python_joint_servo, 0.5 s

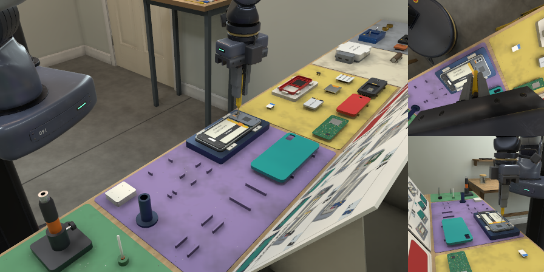R joints -27 48 78 0 54 56, 511 232 101, 0 0 -100, 49 87 0, 11. Torso joints 545. Base. Camera 713 -456 449, -33 77 -55, 92 38 -1
arm.servo_j([-0.475, 0.836, 1.357, -0.003, 0.949, 0.984])
arm.gripper.move(0.011)
torso.move(0.545)
base.move(0.000, 0.000, 0.000)

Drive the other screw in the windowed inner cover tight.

arm.servo_j([-0.481, 0.837, 1.353, -0.003, 0.950, -0.130])
arm.gripper.move(0.000)
